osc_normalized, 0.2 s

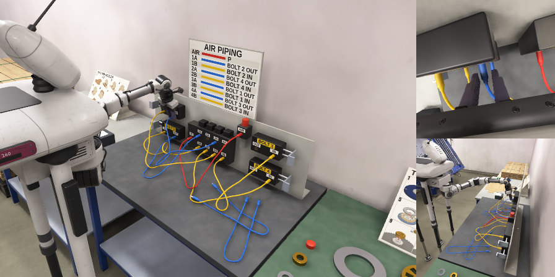R 895 272 1052, 35 11 -93, -1 -99 -12, 23. Base. Camera -150 -853 1705, 69 57 -46, 65 -76 4

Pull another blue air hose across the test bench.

[-0.014, -0.005, 0.044, 0.000, 0.000, 0.000, 0.59, 0.000, 0.000, 0.000]
